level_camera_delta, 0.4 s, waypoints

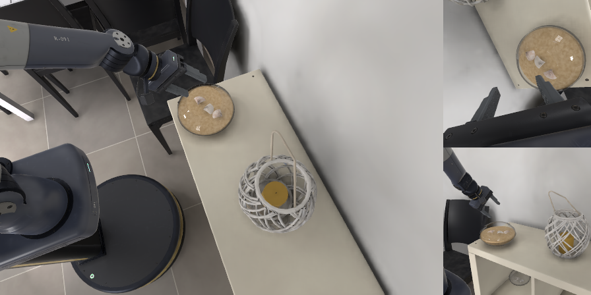R -109 569 416, 65 75 11, -74 66 -12, 70. Camera 765, -5 93 37, 100 5 0

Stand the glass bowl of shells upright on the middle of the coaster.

R501500501
